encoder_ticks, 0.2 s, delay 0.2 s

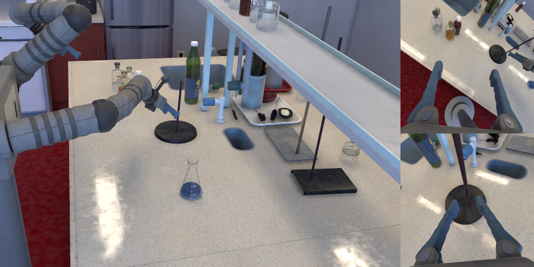R joints 96 -10 -102 62 -127 51 36, 673 273 134, 57 47 -67, 63 -78 0, 45. L joints 127 -9 65 142 38 124 -147, 263 505 318, 65 20 -73, 48 -85 20, 124. Camera 417 -1348 964, 20 85 -49, 98 -20 6
3137,1931,892,2756,605,2628,2454,45,3497,1945,2789,3662,2478,3462,380,124

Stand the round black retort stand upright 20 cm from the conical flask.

3042,1856,884,2583,621,2554,2388,45,3497,1945,2789,3661,2478,3462,379,124
